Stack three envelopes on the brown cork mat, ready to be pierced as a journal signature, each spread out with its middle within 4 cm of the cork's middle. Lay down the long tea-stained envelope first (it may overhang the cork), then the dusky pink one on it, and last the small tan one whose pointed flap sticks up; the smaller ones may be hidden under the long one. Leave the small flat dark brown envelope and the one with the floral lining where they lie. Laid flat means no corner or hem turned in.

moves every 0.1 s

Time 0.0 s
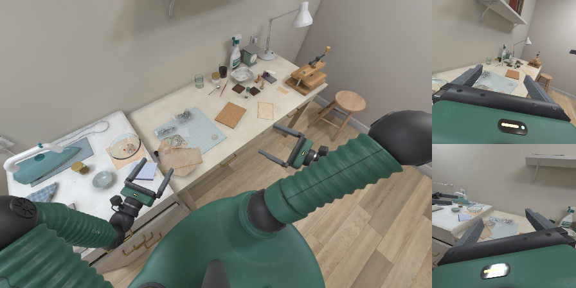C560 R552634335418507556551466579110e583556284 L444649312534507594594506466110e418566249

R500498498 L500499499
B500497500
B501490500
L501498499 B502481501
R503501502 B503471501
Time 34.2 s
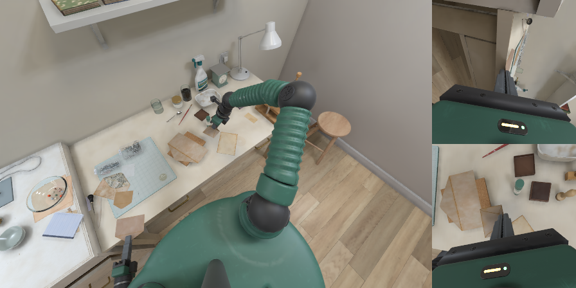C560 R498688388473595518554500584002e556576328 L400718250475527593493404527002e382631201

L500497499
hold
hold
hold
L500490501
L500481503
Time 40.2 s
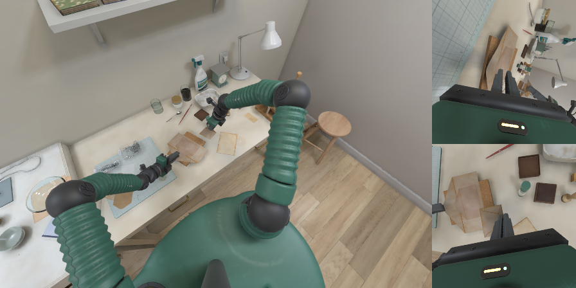C560 R491690385472595517554500584002e551575328 L446704351541549577522413543009e413599265

R462508486501500501500 L479473466500501501500
R461508485 L476471464498502501515
R461508485 L471473465496502502500
R461508486 L466477468495503503500e497469478
R463510487 L461481470493504504500e501472482
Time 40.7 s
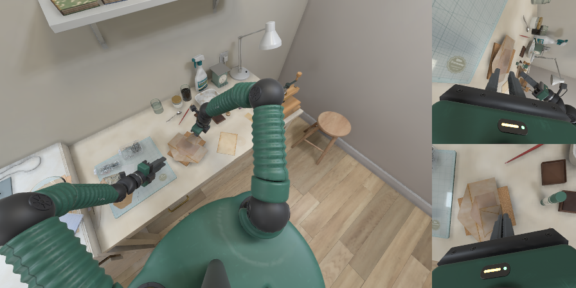C560 R473695379472594518554500584002e534577331 L434691335541553575526415546024e409581253

R465512487 L459484472491504504500e503476485
R474518490501500501500 L461486475492504504500e504482488
R485522494 L466488478493503504500
R494521497 L476491484494502503500
R499517499 L485494490496502502500
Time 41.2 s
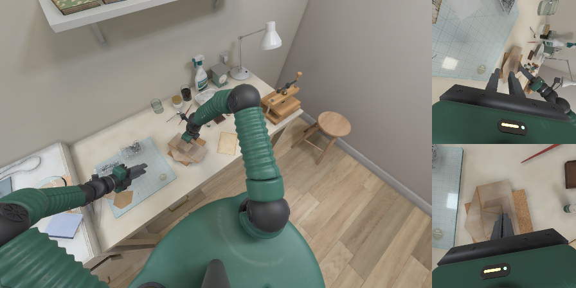C560 R459706375471594518554500584002e522583332 L414684322540566564535425556024e411571247

R501514499 L493496496
R501510499
L500499499
hold
R500498499
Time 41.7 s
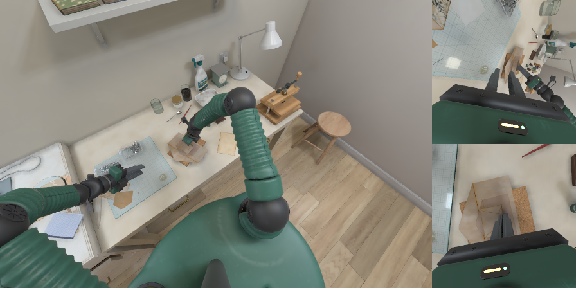C560 R459711375471594519554500584002e520586333 L412683321541567562536426557024e411571246

hold
hold
hold
R500498498 L501499500
R499498498
hold
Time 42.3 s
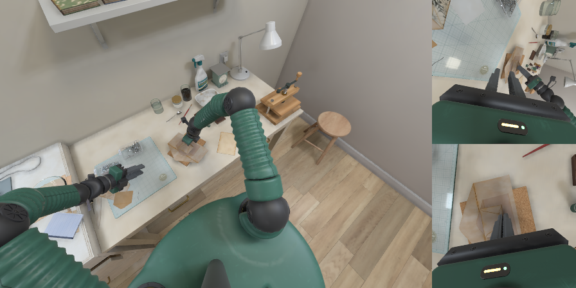C560 R459711374471594519554500584002e519586333 L412683321541567562536426557024e411571247

hold
hold
R500498499500500500534
R500497499
R501497499
R501496499
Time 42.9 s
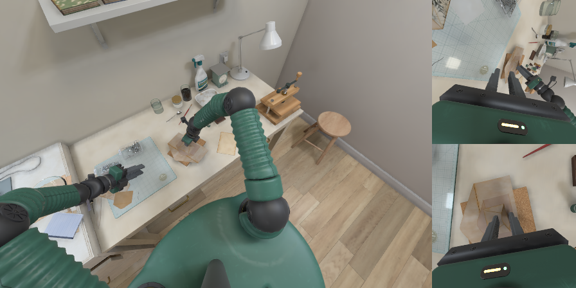C560 R459711374471594518554500584034e520586333 L412683321541567562536426557024e411571247

R503490498
R505484496
R509478495
R512473496e513481493
R519472501
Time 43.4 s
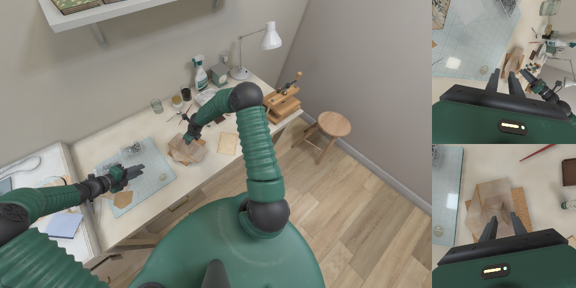C560 R462702373471594519554500584036e524578330 L412684321541567562536426557024e411571247

R526473506
R532473512
R536473515
R535476514
R529480512
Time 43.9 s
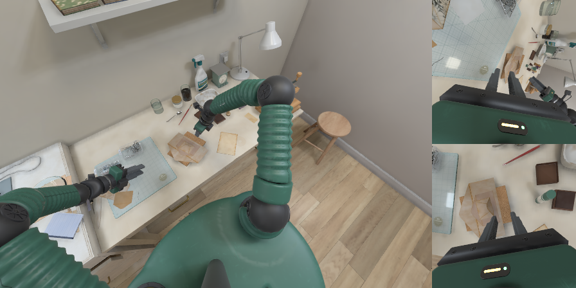C560 R477689379471594519554500584036e543572327 L412684321541567562536426557024e411571247

R520485509
R513490505
R506495502
hold
hold
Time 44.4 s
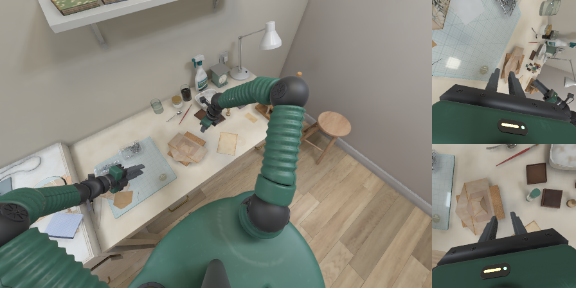C560 R485684383471594518554500584036e549572326 L412684321541567562536426557024e411571247

hold
hold
hold
hold
hold
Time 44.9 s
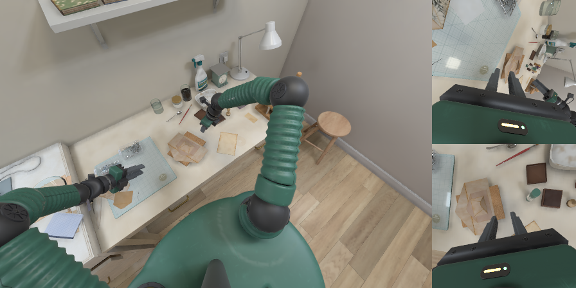C560 R485684383471594518554500584036e549572326 L412684321541567562536426557024e411571247

hold
hold
hold
hold
hold
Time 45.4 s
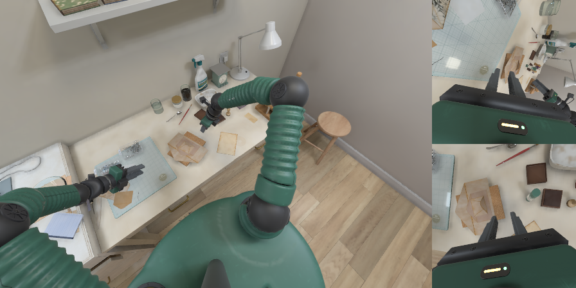C560 R485684383471594518554500584036e549572326 L412684321541567562536426557024e411571247

done
